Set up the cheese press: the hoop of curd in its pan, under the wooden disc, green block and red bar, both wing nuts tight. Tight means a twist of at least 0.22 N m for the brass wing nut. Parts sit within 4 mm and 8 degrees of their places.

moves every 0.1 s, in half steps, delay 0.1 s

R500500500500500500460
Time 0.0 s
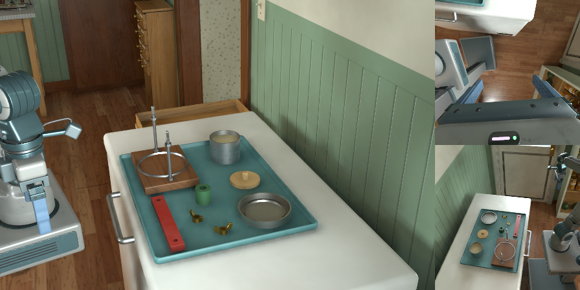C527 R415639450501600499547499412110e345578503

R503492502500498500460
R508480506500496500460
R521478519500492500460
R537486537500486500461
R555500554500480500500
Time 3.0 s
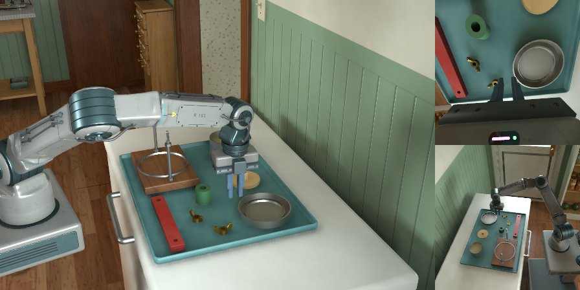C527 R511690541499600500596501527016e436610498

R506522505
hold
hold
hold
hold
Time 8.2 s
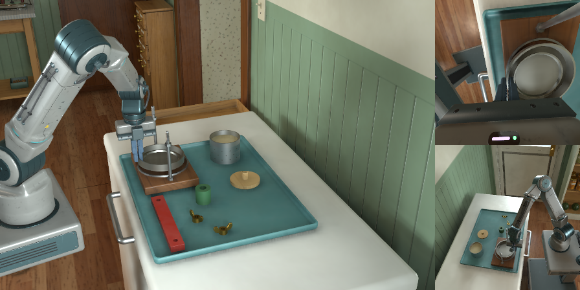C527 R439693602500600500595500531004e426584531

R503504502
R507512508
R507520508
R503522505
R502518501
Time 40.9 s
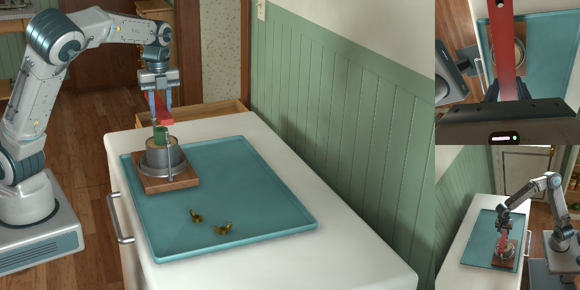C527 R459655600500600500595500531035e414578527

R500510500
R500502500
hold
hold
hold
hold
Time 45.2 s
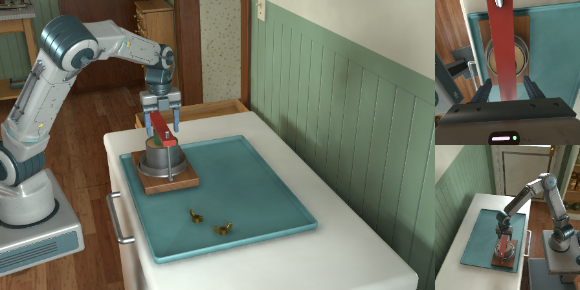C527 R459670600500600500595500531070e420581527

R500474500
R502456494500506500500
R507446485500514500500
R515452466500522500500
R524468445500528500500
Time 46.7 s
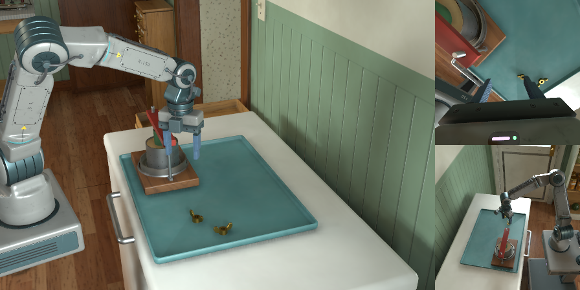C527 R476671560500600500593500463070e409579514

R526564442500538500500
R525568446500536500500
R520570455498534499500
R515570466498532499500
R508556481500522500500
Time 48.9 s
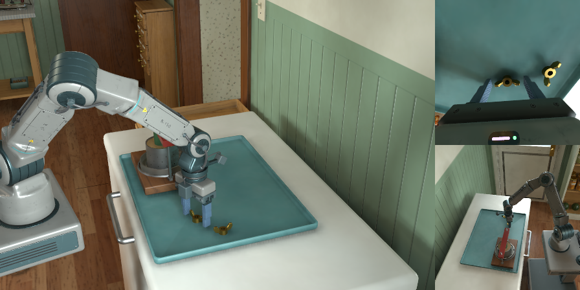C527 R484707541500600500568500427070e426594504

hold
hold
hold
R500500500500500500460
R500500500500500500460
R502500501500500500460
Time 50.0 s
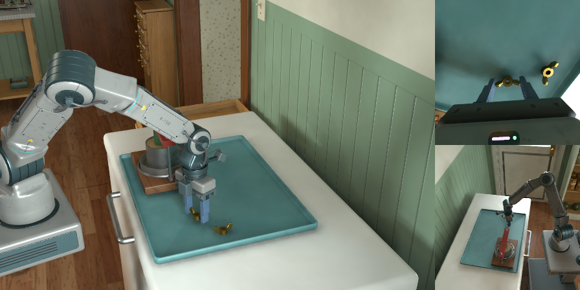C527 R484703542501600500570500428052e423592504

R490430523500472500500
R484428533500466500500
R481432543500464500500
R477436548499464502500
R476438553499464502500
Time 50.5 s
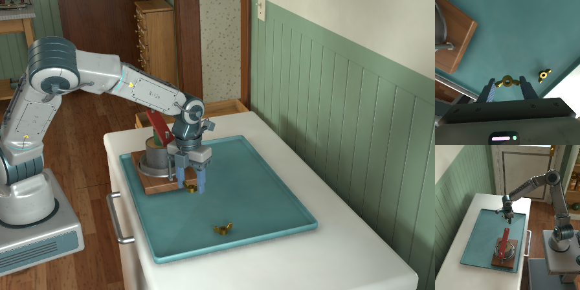C527 R480685551501600500588499452052e415586506

R475440554502462501500e478480518
R475442554502462501500
R475442554500464500500
R475442554500464500500
R475442554500464500500
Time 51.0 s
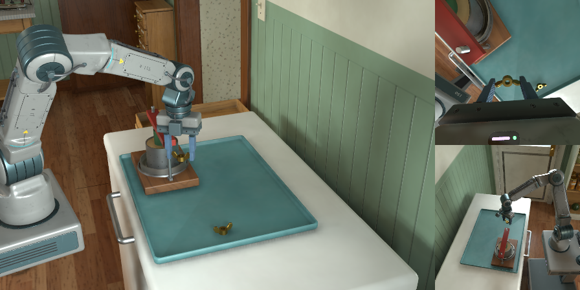C527 R473669566501600500599499485052e410581511

R475442554502464501500
R476442555502464501500
R476444555500464500500
R474448556500464500500
R475462551500470500500
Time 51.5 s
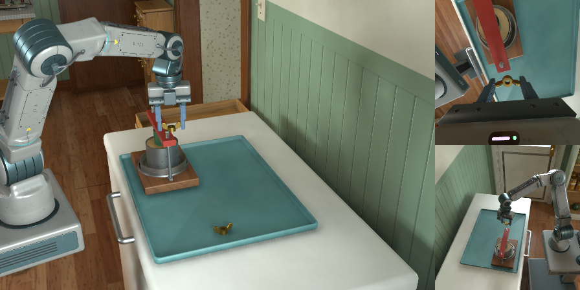C527 R467655579501600500599499515052e410580514

R480482541500478500500
R489502527500486500500
R494518513502492501500
R498520503
R500512500
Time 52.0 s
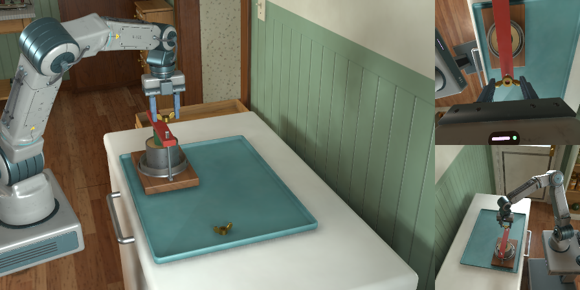C527 R463654587500600500595500530052e412580517

hold
R500500500
hold
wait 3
R500500497
R502502494
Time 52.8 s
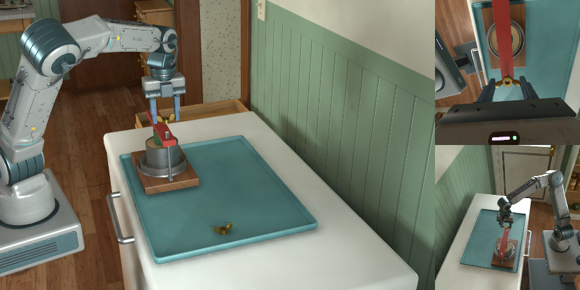C527 R463655587500600501595500530052e413580516

R503504490
R503506490
R502506491
R501508496
R500510497
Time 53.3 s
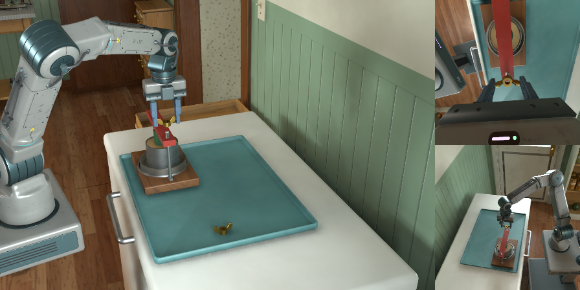C527 R464656585500600501595500530052e413581515

R501510498
R501510498
R500510500
R499508502
R500508500
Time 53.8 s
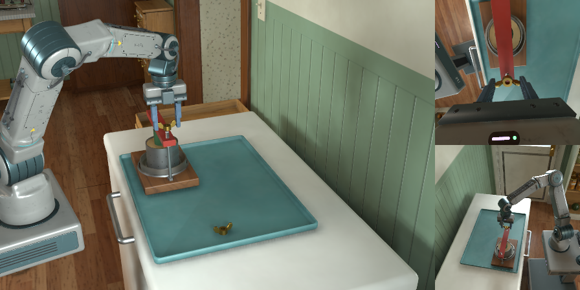C527 R464659584500600501595500530052e414581515

R500510500
R500510500
R500508500
R500508500
R500510500
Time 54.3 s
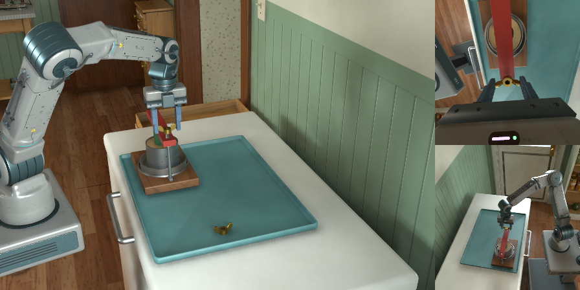C527 R464661584500600501595500530052e414582515

R500510500
R500508500
R498508499
R498508499
R500508500
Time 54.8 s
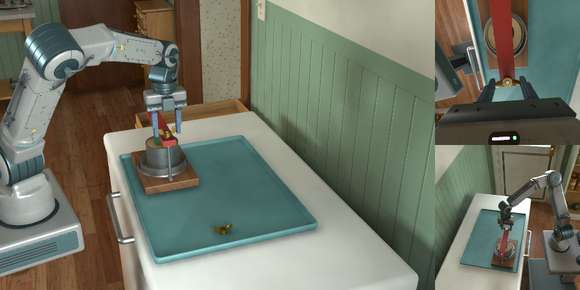C527 R464664584500600501595500530052e415582515

R500510500
R500500500
hold
hold
hold
hold
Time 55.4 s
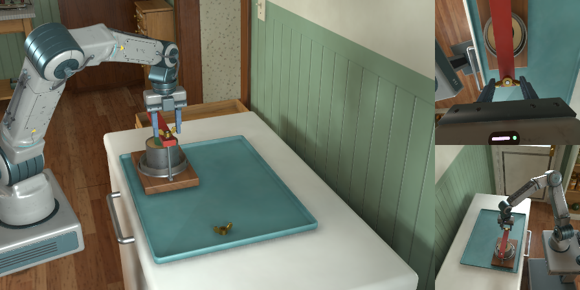C527 R464664584500600501595500530052e415582515

hold
R500500500500500500512
hold
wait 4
R508502481
R515504466
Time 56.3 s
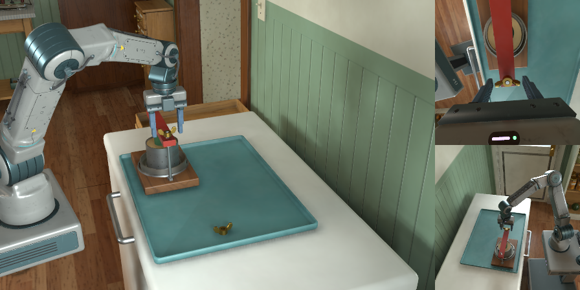C527 R464664584500600501595500530064e415582515

R519502477
R516500505
R504500537
R493500553
R494500562
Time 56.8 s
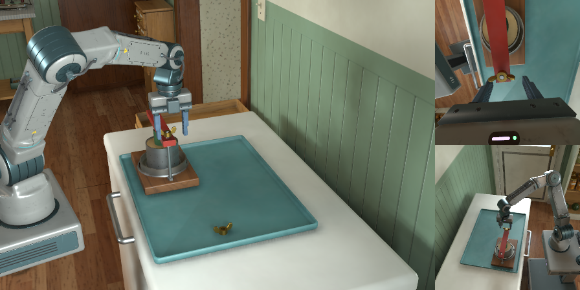C527 R467664584500600501595500530064e418583516

R504502562
R526502544
R547500522
R554500500
R552500483
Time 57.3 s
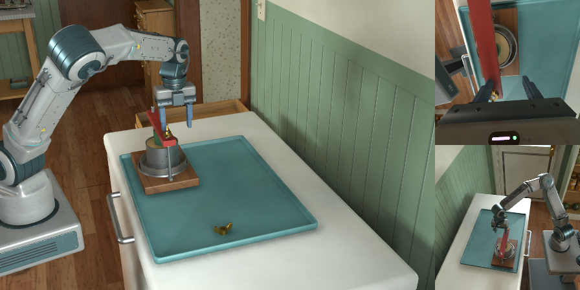C527 R472664595500600501595500530065e425586523

R537500463
R517502447
R503500438
R493500441
R474500459
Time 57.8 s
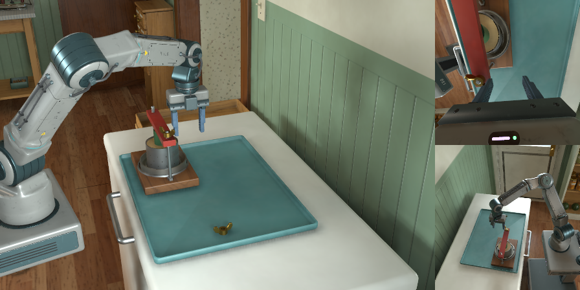C527 R479664584500600501595500530064e424588515

R453500478
R444500499
R446500516
R463500537
R482500552
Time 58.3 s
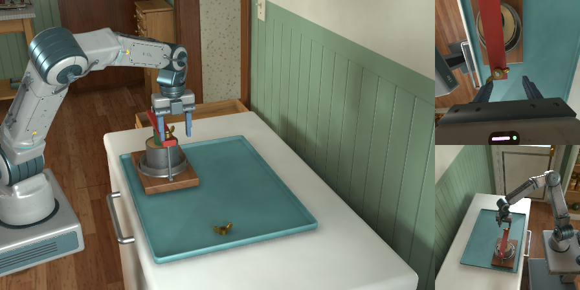C527 R468665582501600501595499530064e417583514

R497500562
R507500559
R525502543
R547502522
R557500499
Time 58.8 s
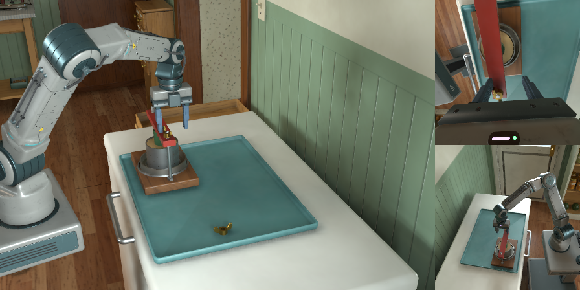C527 R469665595500600500595500530065e423585522

R554500484
R536500465
R517502447
R503500438
R493500441e466486465
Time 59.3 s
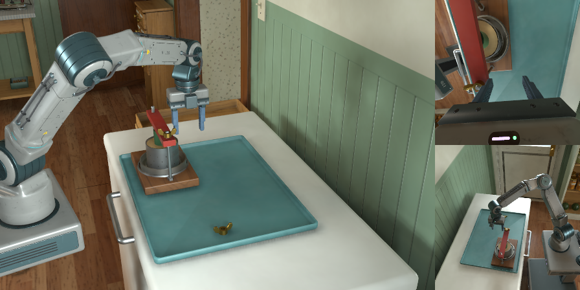C527 R479665589500600501595500530064e427589520

R474500459
R453500478
R443500498
R446500516
R463500537
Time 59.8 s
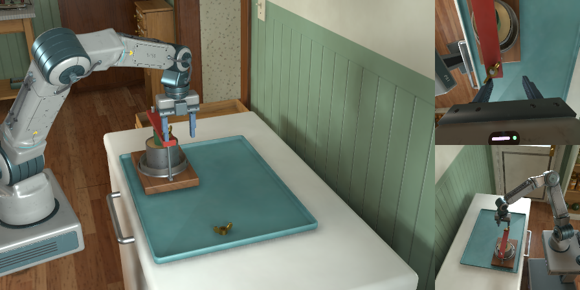C527 R471665580500600501595499530064e417584513

R483500553
R498500560
R507500559
R526502541
R545502523
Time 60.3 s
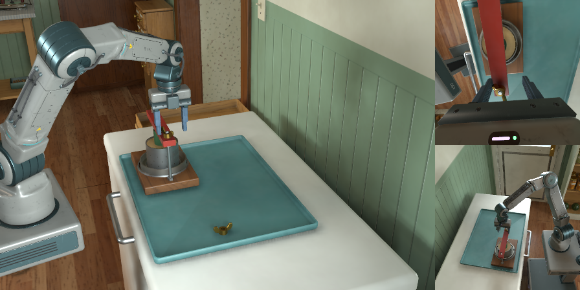C527 R467665593500600501595500530064e421583521

R556500501
R554500484
R535500462
R517500447
R503500438
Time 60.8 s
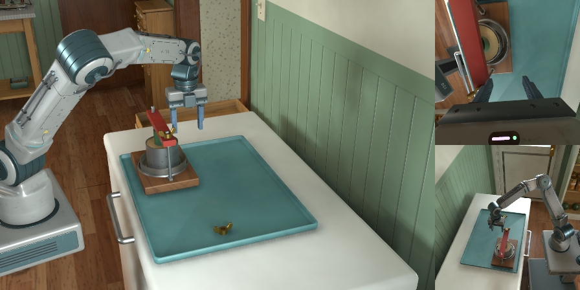C527 R479665590500600501595500530064e427588520

R493500441
R475502457
R453500478
R444500499e458474498
R446500516
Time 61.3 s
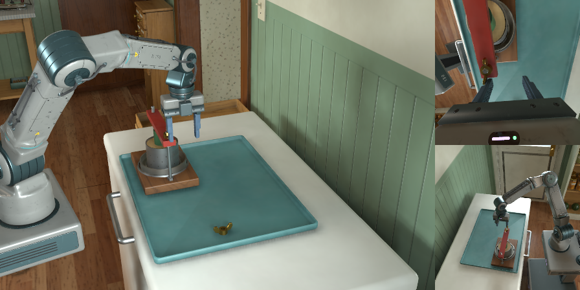C527 R473665580500600501595499530064e417584514

R463500537
R482500552
R497500562
R507500559
R525500543
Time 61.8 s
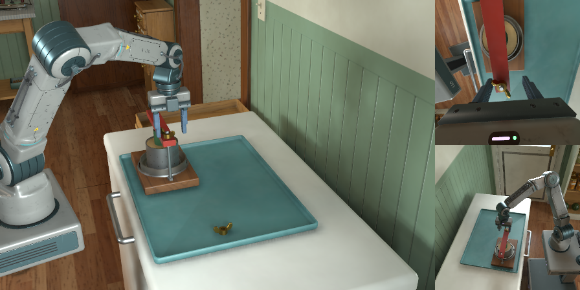C527 R467665589500600501595500530064e419582520

R547502522
R556502501
R554500484
R537500463
R518500445
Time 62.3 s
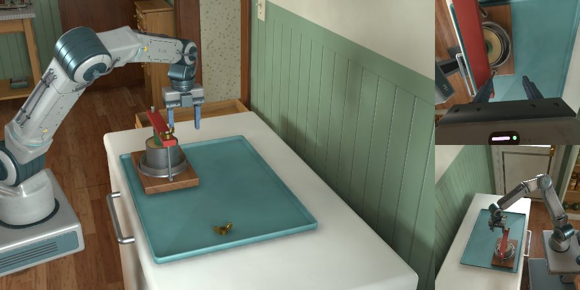C527 R477666594500600501595500530064e428587524

R503500438
R493500441
R474500456
R455500470
R446500475
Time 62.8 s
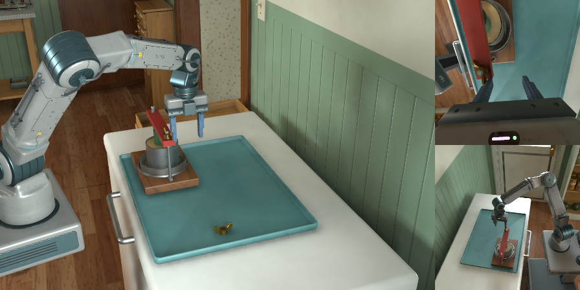C527 R477666580500600501595500530064e422586515

R445500482e450474489
R454500520e473480514
R465500557
R483500550
hold
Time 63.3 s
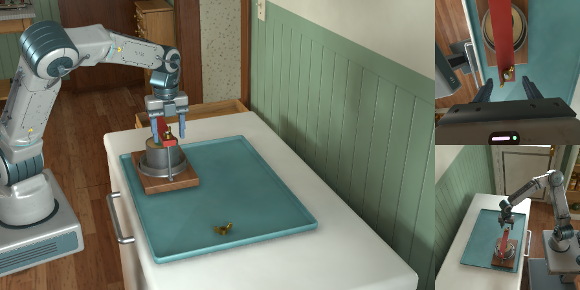C527 R465666582500600501595499530064e413581516

hold
hold
hold
hold
R500500500500500500460
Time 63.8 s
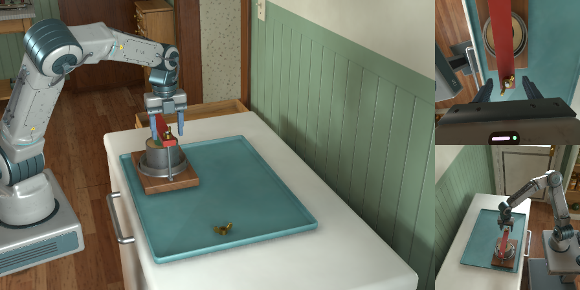C527 R464666585500600501595500530064e414581517

R500500500500500500460
R500500500500500500460
R500500500500500500475
R500500500500504500500
R500500500500528500500
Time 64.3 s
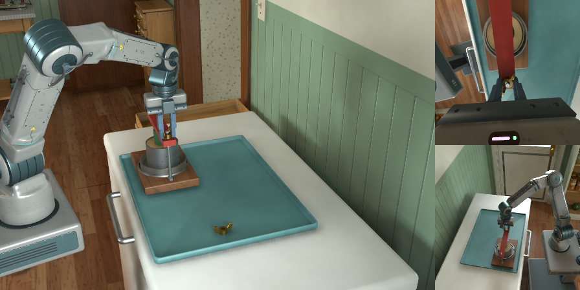C527 R464666585500600501595500530022e414581517

R500500500500554500500
R500500500500576500500
R500500500498588499500
R500500500498590499500
R500500500500584500500
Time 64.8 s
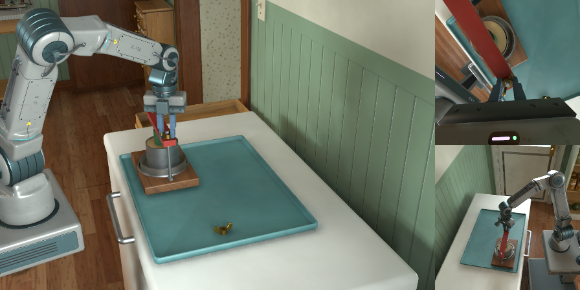C527 R464666585501600501598500479021e408576524

R500500500500574500500
R500500500499562502500
R500500500499554502500e486490524
R500500500500550500500
R500500500500548500500
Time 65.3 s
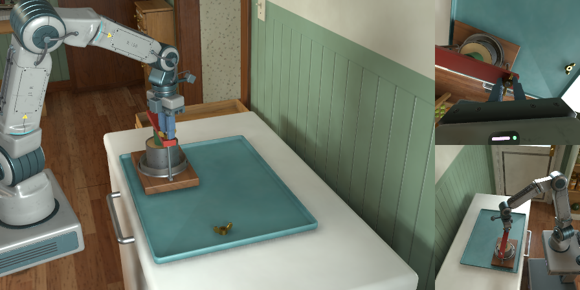C527 R464666585501600500562500421021e402571533

R500500500500546500500
R500500500500548500500
R500500500500492500500
hold
hold
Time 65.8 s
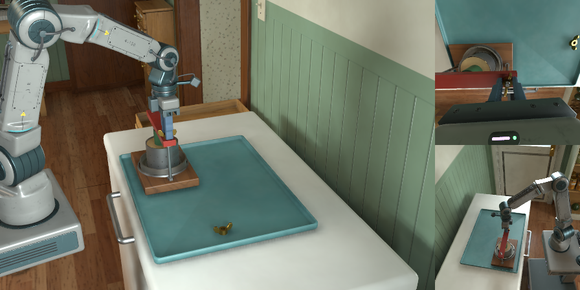C527 R464666585501600500542500409021e401571534

hold
hold
R500500500500496500540
R500500500500496500540
R500500500500496500537
hold
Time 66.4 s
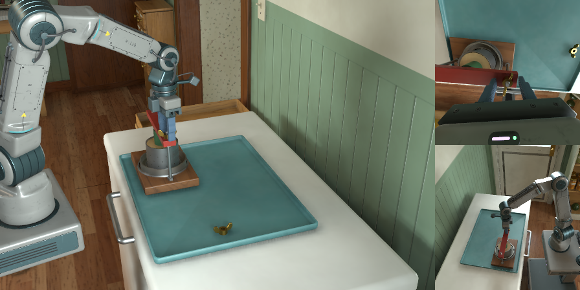C527 R464666585500600500547500412060e402571534

hold
hold
R500498500
R500486500
R501470498
R502456497500496500500e474490510
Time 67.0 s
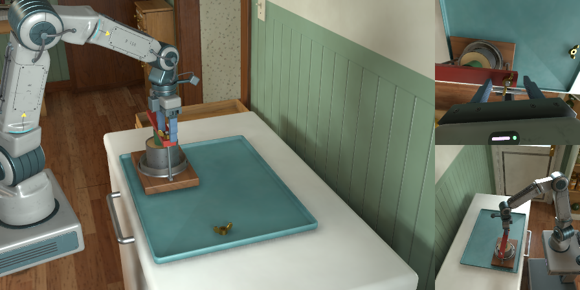C527 R464664585500600500548500412069e401571534

R507450491500490500500
R517462475500480500500
R528484456500472500500
R541508438500462500500
R549526429500454500500e540524447
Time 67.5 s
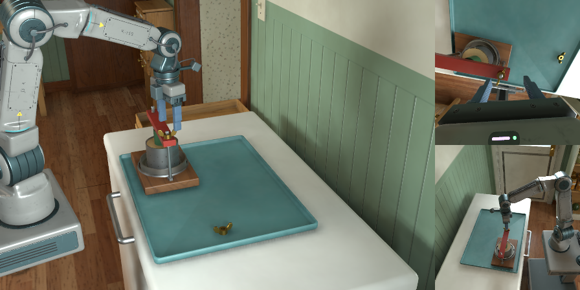C527 R469655578501600500562500422069e399571530

R552540421500448500500e546530439
R552546421500446500500e548536436
R552548421500448500500e547542435
R551550423500448500500e545546436
R551550423500446500500e543550437
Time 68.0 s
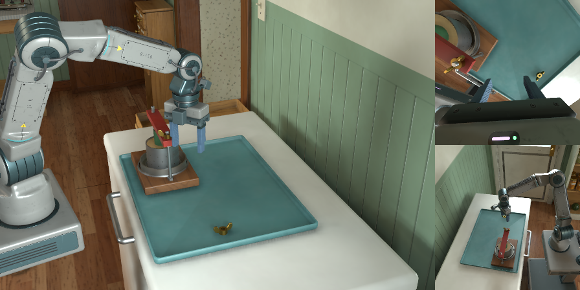C527 R481665559500600501589500455069e409579516

R550552425500446500500
R551554426500446500500
R550556427500448497500
R545562431500448497500
R540566440500448500500
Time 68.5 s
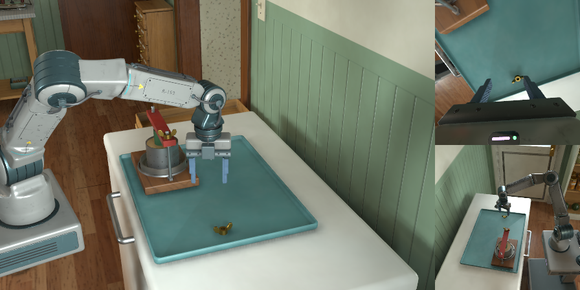C527 R495679539500600500600500502069e421594500

R530570455500454500500
R521566471500462500500
R508548486498476499500e516526490
R504530495498488499500e508510499
R500514500
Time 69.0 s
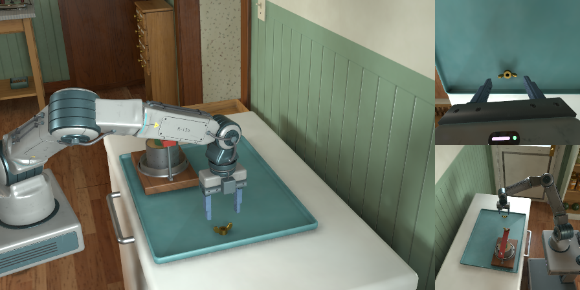C527 R502696528499600500592501539069e428608491

hold
R500500500
hold
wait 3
R498510499
R500522497501502498500
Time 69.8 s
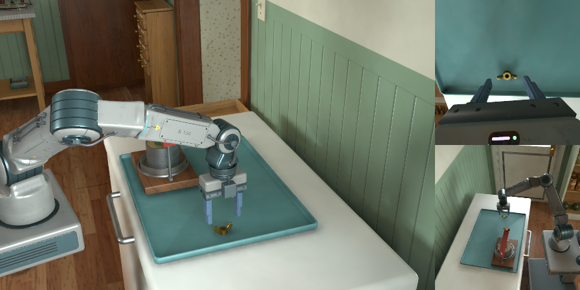C527 R502698528500600500592500540069e428608491

R500534497
R500538497500502500500
R498534499
R500522500
R500510500
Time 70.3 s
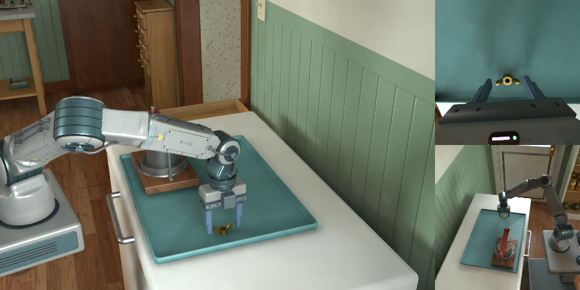C527 R502706527500600500592500539069e430612490

hold
hold
hold
R500500500500500500460
R500500500500500500460
R500500500500500500460
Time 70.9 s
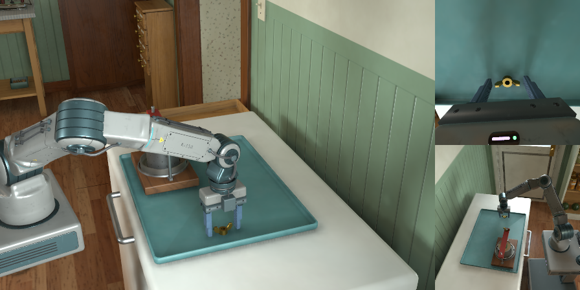C527 R502707527500600500592500539067e431613490

R500500500500500500490
R500492500500500500490
R500478500500500500490
R498456503
R495434509
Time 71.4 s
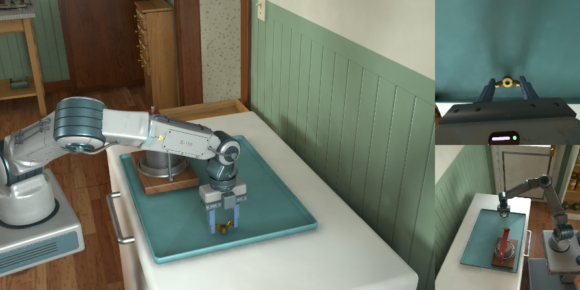C527 R501703527500600500592500539052e429611490

R488418521500502500500
R480412538
R473414553
R467420564500502500500e476446537
R464428571e476448540
